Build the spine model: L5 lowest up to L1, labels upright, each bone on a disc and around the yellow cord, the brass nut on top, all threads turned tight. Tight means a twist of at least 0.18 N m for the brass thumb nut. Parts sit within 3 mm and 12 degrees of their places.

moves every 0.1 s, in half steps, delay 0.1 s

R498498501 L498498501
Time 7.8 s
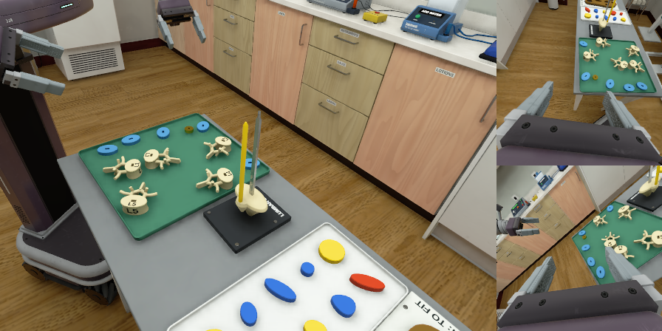C539 R406569409574548547530539413094e360472385 L458579492542566438415504447094e412475522

B500502499
B502507495
B504513489
B506520483
B507527478
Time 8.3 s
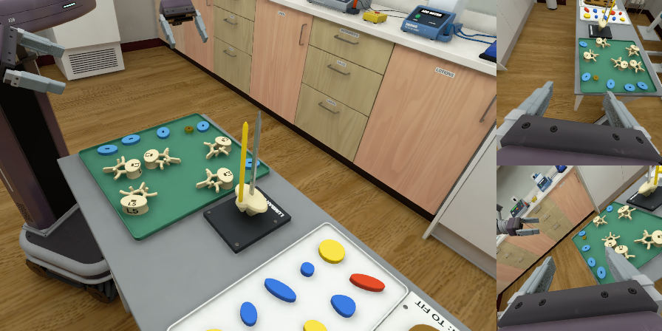C539 R407569410576548545527539412094e361472389 L461579493540566436414504450094e417475524

B509534473
B511540468
R501500502 L501500502 B513545464
B515550459
B517555456
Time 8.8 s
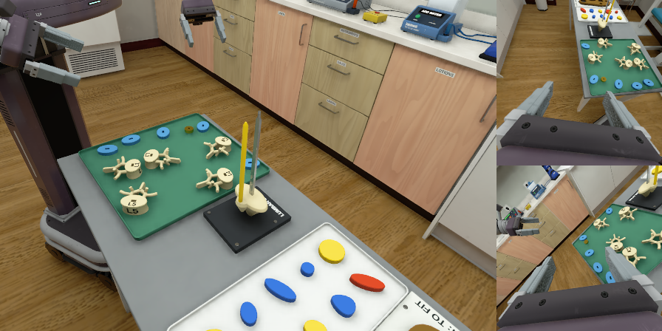C539 R413569422580548535516539409094e364472406 L477579497532566432408504461094e436475533

B518559452
B519562450
B520565447
B521567446
B522569444
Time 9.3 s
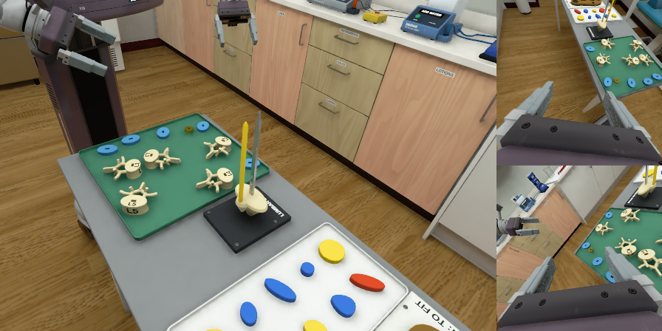C539 R423569436585548521501539408094e371472425 L499579498520566427403504477094e462475540

B522569443
B521570443
B521570443
B522569443
B521566446
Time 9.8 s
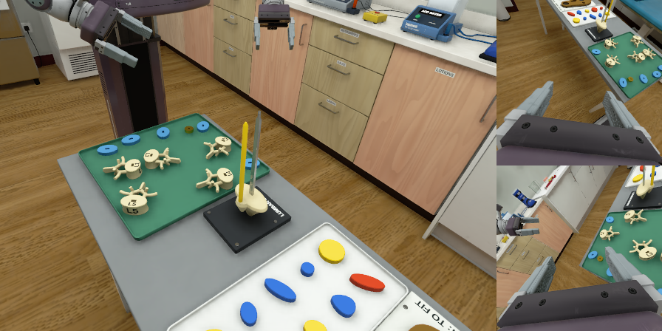C539 R441569451588548500479538410094e390472455 L529579495503566425400504500094e506475544

B520565447
B519563449
B518559453
B516554456
B515549460
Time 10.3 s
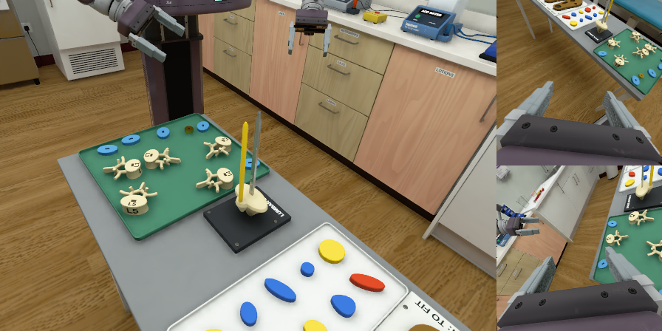C539 R458569460586548484463538415094e408472473 L553579487488566426402504519094e539475539

B513544464
B511539469
B509533474
B508527478
B506520483
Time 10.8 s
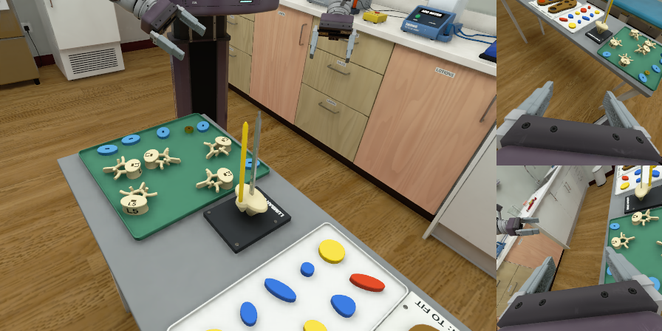C539 R468569463584548475454538420094e418472481 L565579480481566427404504529094e555475534

B504513489
B501506495
B501504497
B504507493
B509512486
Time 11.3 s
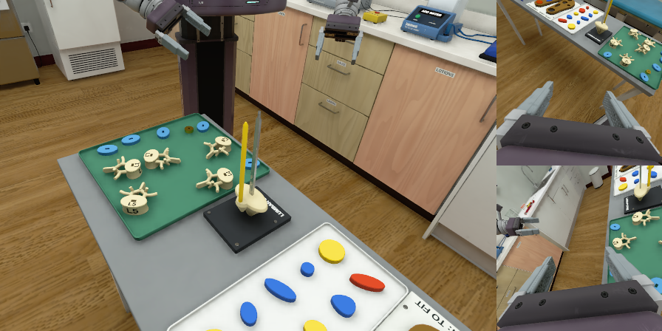C539 R470569464583548472452539422094e423472484 L567578477479566428405504532094e562475531

B514519478
B518525471
B522531465
B526535460
B529540454
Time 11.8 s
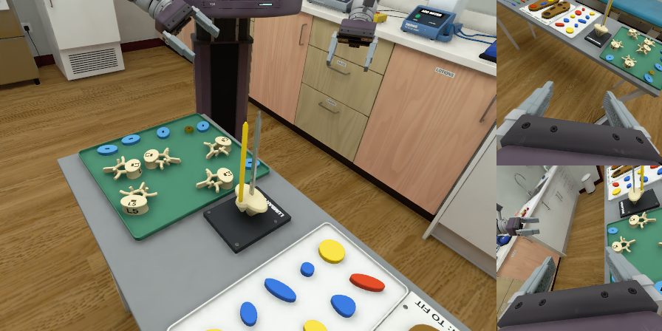C539 R476569461580548464444539427094e430472486 L574579465472566430409504541094e572475521

B533544448
B536548443
B539551440
B541554437
B542556435
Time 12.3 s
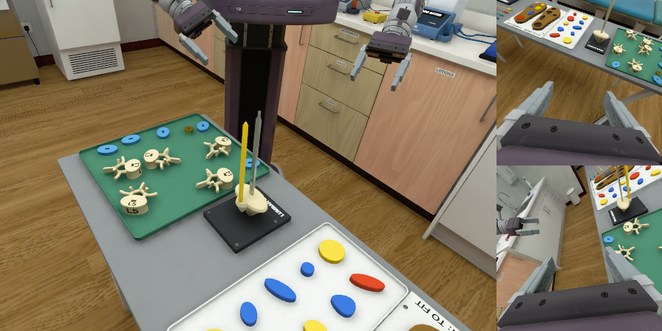C539 R487569453571548449430539439094e446472486 L584579436458566437419504559094e593475493

B543557432
B544557432
B545558432
B544558432
B543556433
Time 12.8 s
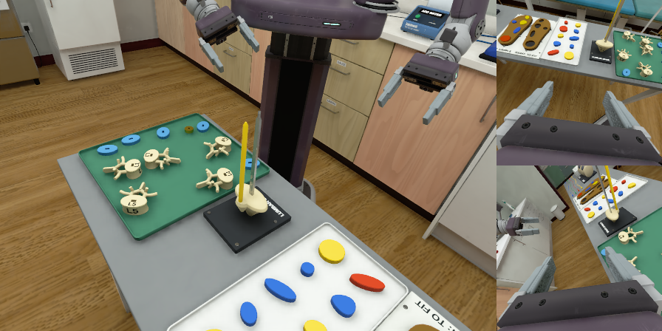C539 R500569438554548431416538461094e471472481 L589579396442566452438504579094e613475444

B542555435
B540552439
B538550442
B535546446
B531542450
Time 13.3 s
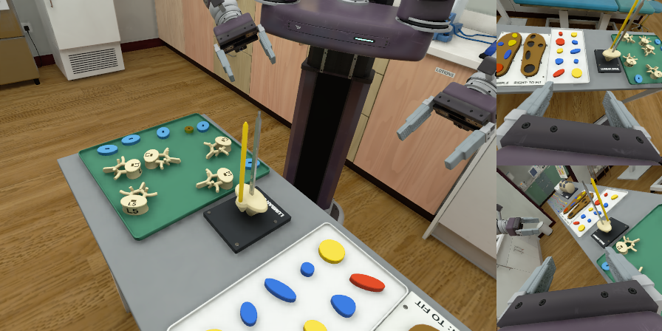C539 R507569424537548421410538481094e488472472 L583579362433566466458504591094e618475404

B528538456
B525534461
B520528467
B515522474
B512517481
